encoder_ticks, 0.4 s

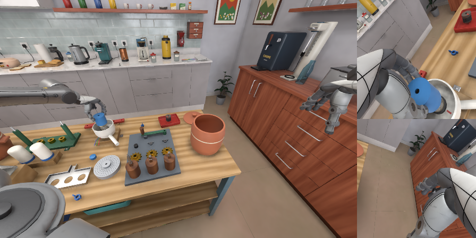R joints 66 77 -29 109 -103 94 -136, 567 -290 373, 0 0 -100, 100 0 0, 104, tips 9 -10 133, 25 112 135, 7 113 135, -11 113 131. L joints 67 109 -87 105 96 -30 12, 536 641 185, -1 0 -100, -100 1 1, 50, tips 13 -18 134, 26 -84 136, 7 -84 135, -11 -47 60. Torso joints 679. Base. Head 18 38. Camera 137 28 610, 75 24 -62, 31 -95 0
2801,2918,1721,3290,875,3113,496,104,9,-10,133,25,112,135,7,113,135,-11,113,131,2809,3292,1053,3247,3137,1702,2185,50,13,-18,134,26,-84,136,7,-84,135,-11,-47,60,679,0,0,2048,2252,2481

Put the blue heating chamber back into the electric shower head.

2801,2918,1721,3290,875,3113,496,104,9,-10,133,25,112,135,7,113,135,-11,113,131,2792,3285,1043,3249,3115,1731,2202,35,15,-39,130,25,-73,133,7,-74,132,-11,-47,60,679,0,0,2048,2252,2481
